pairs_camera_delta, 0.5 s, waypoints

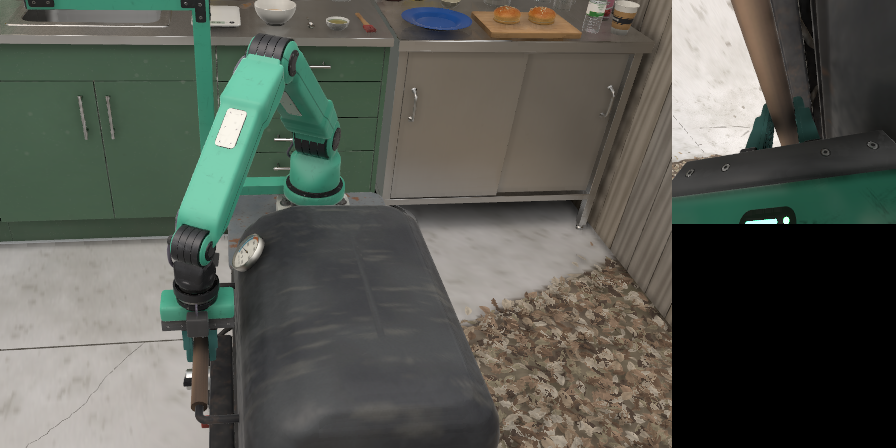R -222 212 1095, -6 82 57, 99 -3 15, 25. Camera 1688, 6 -82 -57

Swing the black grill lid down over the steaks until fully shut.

position x=-2 y=+10 z=+7 rotation rx=-0.2 ry=+0.0 rz=+0.0 grip=-25
